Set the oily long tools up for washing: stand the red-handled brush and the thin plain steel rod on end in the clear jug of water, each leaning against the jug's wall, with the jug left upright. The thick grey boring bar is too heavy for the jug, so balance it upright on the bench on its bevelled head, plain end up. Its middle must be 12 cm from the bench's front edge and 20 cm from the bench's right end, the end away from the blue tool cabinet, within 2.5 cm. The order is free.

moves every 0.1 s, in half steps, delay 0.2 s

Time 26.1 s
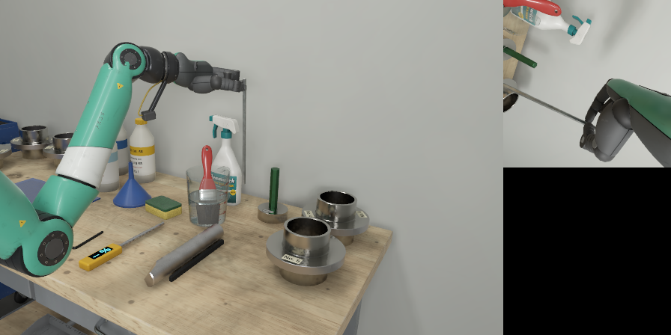C518 R499523489599510490510500599000t524545633i528567636m509556579

R468468580
R468488574
R471502567
R475510557
R479510549
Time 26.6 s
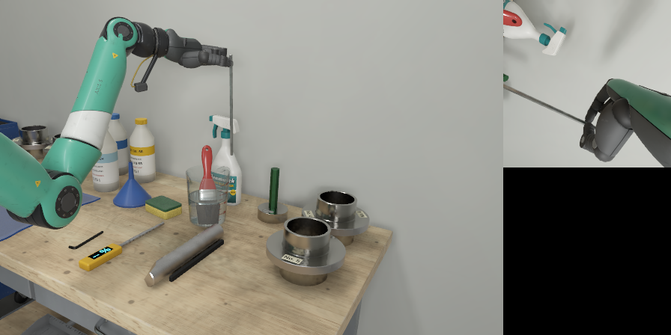C518 R491516508599510490511500599000t524545633i528567636m509556579

R483508538
R489506528
R494502515
R498500504
hold
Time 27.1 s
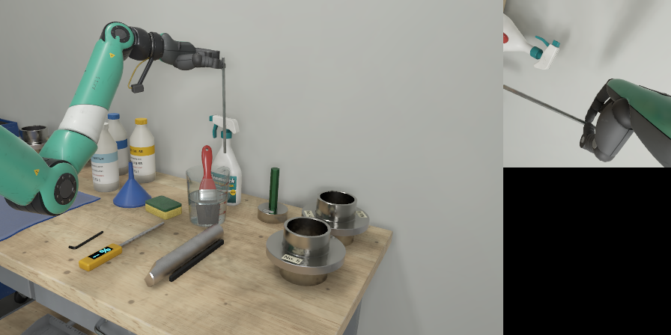C518 R487518519599510490510500599000t524545633i528567636m509556579

hold
R498520501
R496542501
R492562503
R491578504
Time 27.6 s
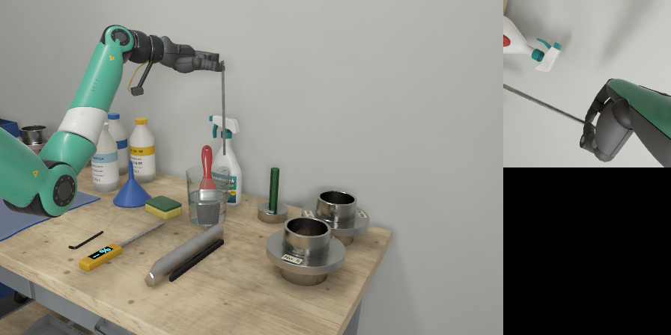C518 R486523519599510490510500600000t524545633i528567636m509556579

R491592504
R492598503
R494598502t501506498i502492495
R497594502
R498582501
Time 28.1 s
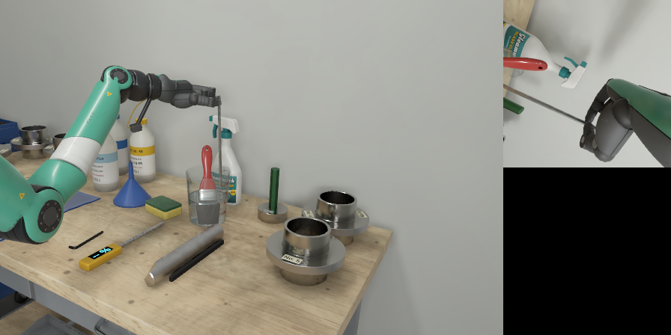C518 R484545520599510490510500599000t524545633i528567636m509556579

R500566497
R505550486505500504500
R508540474512500506500
R511526462518498507500
R513518455522498506500
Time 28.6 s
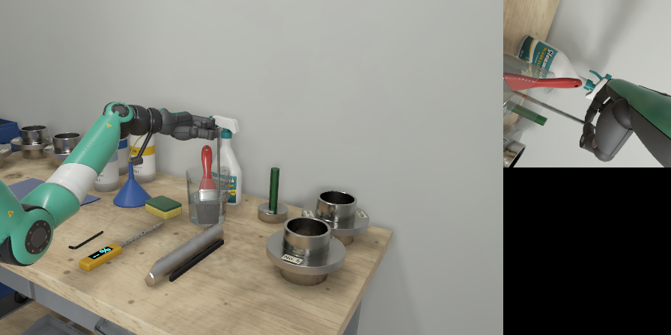C518 R485565517599513490510495599000t525545633i528566636m509556579

R517514452523500507500
R515516454523500507500
R515516454523500507500
R513516455520500507500
R514514459519502506500
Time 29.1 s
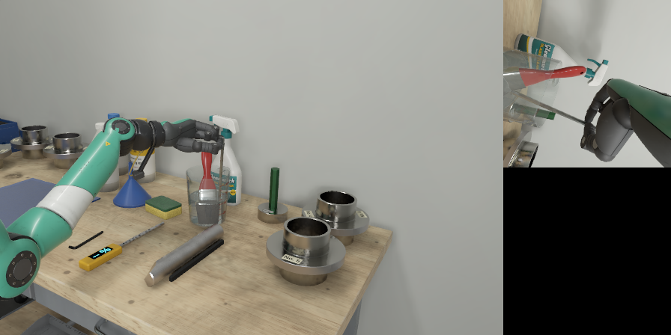C518 R488568506598520495510476597000t523545633i528566636m509556579

R512514466516502505500
R509510473512500503500
R507502480510500503500
R504500489506500501500
hold
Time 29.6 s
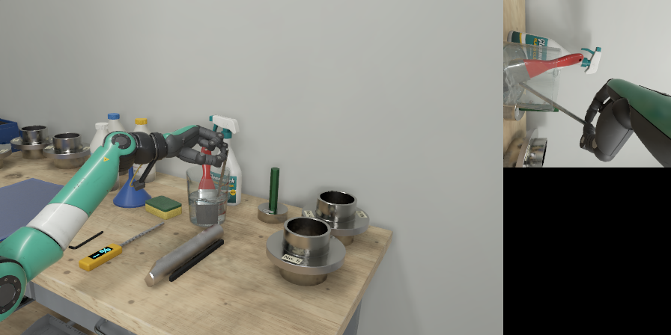C518 R491572497597526499511461592000t524545634i528566635m509556579

hold
hold
Rt501506498i500495499
Rt502498506i497509511m500499502
Rt499474519i494535521m500499506
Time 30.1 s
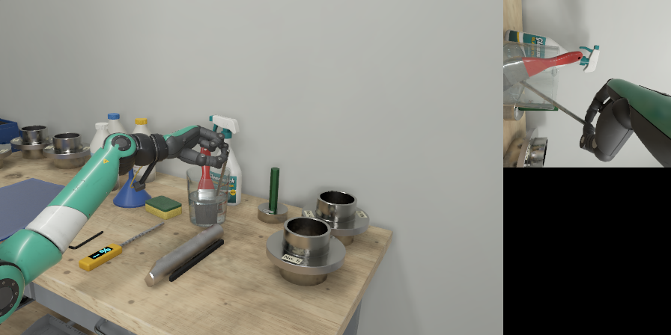C518 R491572496597526500511460591000t524545634i528566635m509556579

Rt497455519i494554517m500498509
Rt495449511i497550505m500501509
R500500500t499468501i499529497m500500507
Rt500483497i500512497m500500505
Rt500493498i500504499
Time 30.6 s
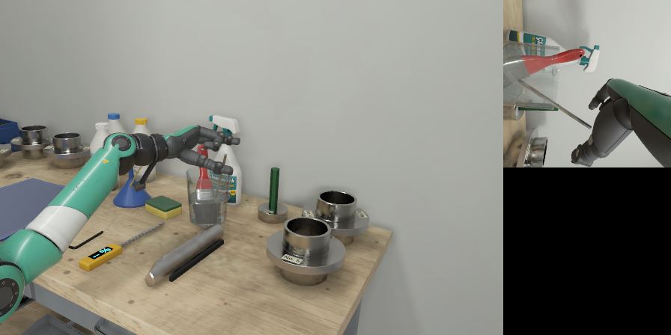C518 R491572496597526499511460591071t521497654i522622655m509555589

hold
R494498499t500509501i500489502m500500501
R484492499t500516501
R473486501t500515501i500490501
R466484501500502500500t500512500i500491500
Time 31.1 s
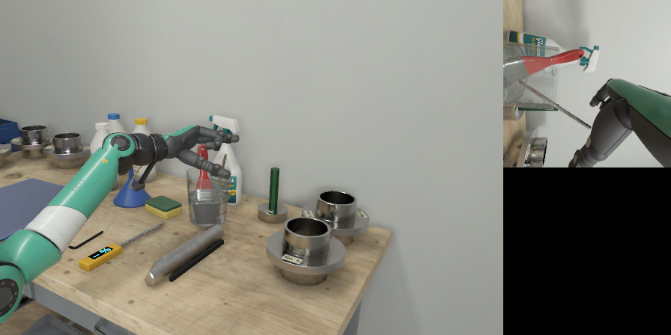C518 R491571496597526499511460591076t522492653i522622655m509554593

R458474497t500512500i500489500
R447464490500500503500t500514500i500489500
R446472468496496508500t500512500i500490500
R453498435489488516500t500510500i500490500
R468522419483478520500t500507500i500489500
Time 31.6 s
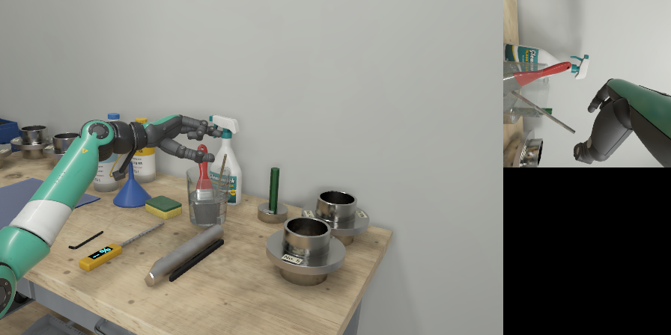C518 R477564492596529500512461591043t522516653i522605655m509555593

R483536425477468520500t499500500i500498500
R496540445471462522500t500509499i501490499m500500497
R505534466467460520500t500501500i500497500m499500500
R510530483467460520500t500505499i500492499m500500499
R513528490466462521500t500498500i499501500m500500502
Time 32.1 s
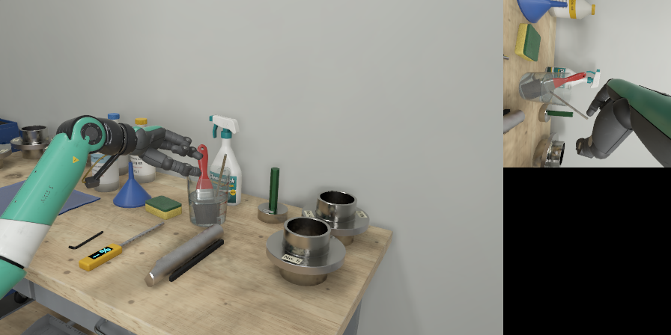C518 R472573477587546517491481598029t521524653i522593655m509555592

R515528496464460522500
R516528498465460524500m500500501
R520536503469460526500
R523550507473458528500
R527560512477456530500
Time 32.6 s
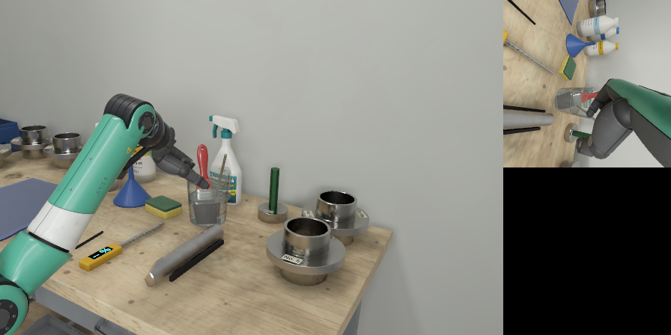C518 R475583476564571530452508587030t521523653i522593655m508554593

R530566517480456530500
R529566518482460529500
R525560516485466526500
R520548513489472521500
R517538510492476516500
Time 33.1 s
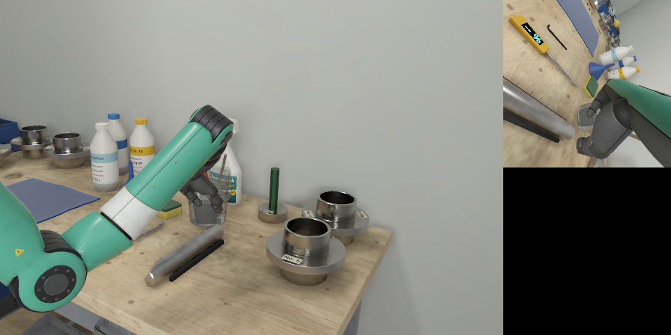C518 R480600480533588534422505562030t521523653i522593655m509554593

R510524507494484509500
R505510504
R500502500498500501500
hold
hold
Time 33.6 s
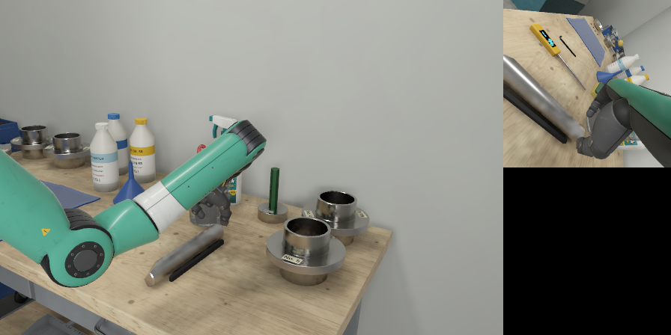C518 R482608482518593533413500549030t521523653i522593655m509554593

R500512507
R502526513
R505534516
R508538517
R508538514
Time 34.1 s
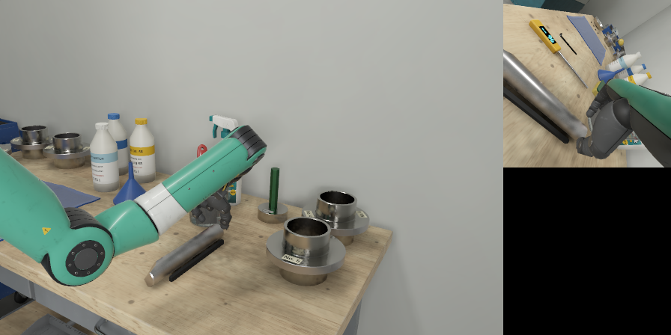C518 R483613484518593532413500550030t521523653i522593655m509554593

R506532511
R502522506
R500514500
R498506494
R497502492
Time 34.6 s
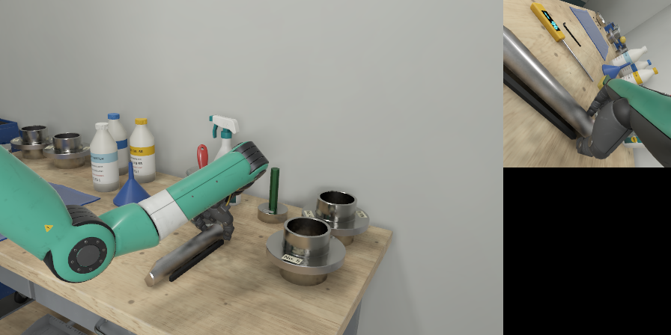C518 R484620487518593532413500550030t521523653i522593655m509554593

hold
R500500500
hold
hold
Rt500503500i500498500
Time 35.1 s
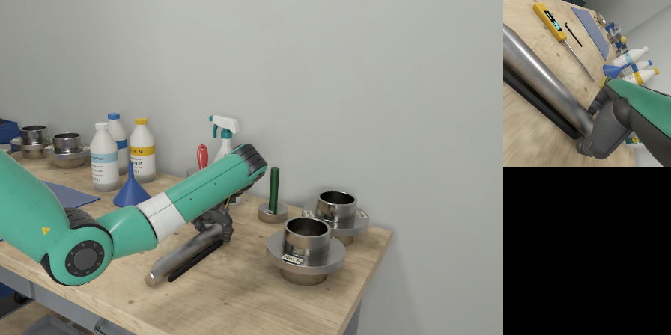C518 R484621486518593532413500550030t521523653i522593655m509554593

Rt500505500i501495500
hold
Rt500504500i501495500
Rt500503500i500496500
Rt500503500i500496500
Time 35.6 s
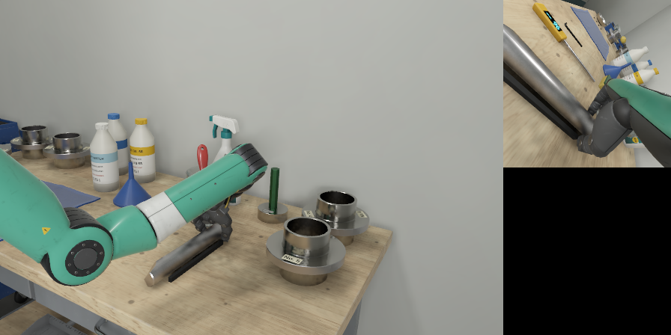C518 R484621486518593532413500550023t521528653i522589655m509554593

Rt500498500i500495500
Ri501495500
Ri501494500
Ri501494500
Ri501493500
